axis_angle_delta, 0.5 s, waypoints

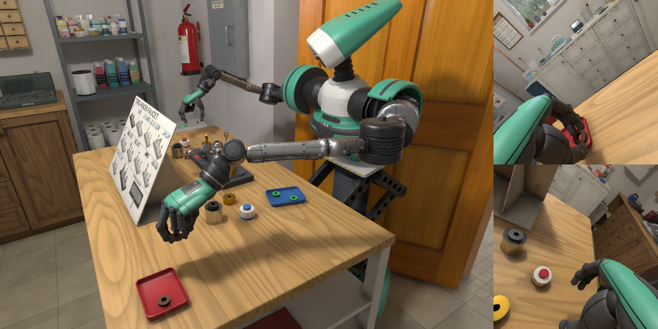R 449 -511 103, 1 1 -100, 95 -31 1, 54, tips 15 12 124, 23 82 126, 7 81 126, -10 40 66, -21 39 59. L 771 227 84, 24 2 -97, -97 -4 -24, 17, tips 15 -29 124, 24 -62 125, 7 -61 125, -11 -42 56, -22 -42 51. Base. Camera 904 801 519, -43 -79 -43, -87 49 -3

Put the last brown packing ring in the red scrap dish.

right position: 0.0 0.0 0.0; gripper: 5.4; thumb: 0.0 0.0 0.0; index: 0.0 0.0 0.0; middle: 0.0 0.0 0.0; ring: 0.0 0.0 0.0; little: 0.0 0.0 -0.1
left position: 6.4 4.9 -2.2; rotation: -0.03 -0.60 0.80 8.6; gripper: 0.3; thumb: 0.2 -0.8 -0.2; index: -0.1 0.6 -0.2; middle: 0.0 0.1 -0.1; ring: 0.0 0.0 0.0; little: 0.0 0.0 0.0
base: 0.0 0.0 0.0
